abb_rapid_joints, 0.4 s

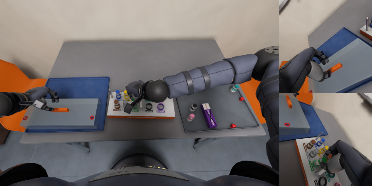R joints 80 27 -108 121 31 -60 76, 418 24 846, 3 3 -100, 78 62 4, 6, tips 15 31 124, 16 60 125, 7 45 63, -10 42 56, -22 42 51. L joints 24 99 -57 132 34 -38 67, 386 379 865, 0 0 -100, -100 0 0, 26, tips 15 -26 124, 24 -67 125, 7 -67 126, -10 -40 66, -21 -39 60. Torso joints 679. Base. Head -1 58. Camera 120 0 1376, 53 -1 -85, -1 -100 0
T_ROB_R: MoveAbsJ [80.0,26.7,-108.4,121.5,30.7,-60.2,75.8], vmax, fine, tool0;
T_ROB_R: g_MoveTo 6.0;
T_ROB_R: Set_thumb [15.2,31.2,124.0];
T_ROB_R: Set_index [16.4,59.8,125.4];
T_ROB_R: Set_middle [6.8,44.6,62.6];
T_ROB_R: Set_ring [-10.4,42.5,55.9];
T_ROB_R: Set_little [-22.1,42.0,50.6];
T_ROB_L: MoveAbsJ [24.3,99.2,-56.9,132.4,33.9,-37.8,67.3], vmax, fine, tool0;
T_ROB_L: g_MoveTo 25.9;
T_ROB_L: Set_thumb [15.2,-26.1,124.5];
T_ROB_L: Set_index [24.1,-66.8,125.4];
T_ROB_L: Set_middle [6.9,-67.1,125.5];
T_ROB_L: Set_ring [-9.8,-40.0,65.6];
T_ROB_L: Set_little [-21.4,-38.8,59.5];
Set_torso [678.9];
Set_base [0.0,0.0,0.0];
Set_head [-0.5,57.8];

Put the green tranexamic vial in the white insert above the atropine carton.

T_ROB_R: MoveAbsJ [79.2,26.5,-108.8,121.3,29.1,-60.6,76.1], vmax, fine, tool0;
T_ROB_R: g_MoveTo 0.0;
T_ROB_R: Set_thumb [18.2,41.2,121.0];
T_ROB_R: Set_index [17.8,49.2,122.1];
T_ROB_R: Set_middle [6.8,44.1,63.3];
T_ROB_R: Set_ring [-10.4,43.5,55.9];
T_ROB_R: Set_little [-21.6,41.5,50.7];
T_ROB_L: Set_thumb [15.4,-25.5,124.5];
T_ROB_L: Set_index [24.1,-66.9,125.4];
T_ROB_L: Set_middle [6.8,-66.8,125.6];
T_ROB_L: Set_ring [-9.8,-40.1,65.8];
T_ROB_L: Set_little [-21.2,-38.8,59.5];
Set_head [-0.6,57.7];
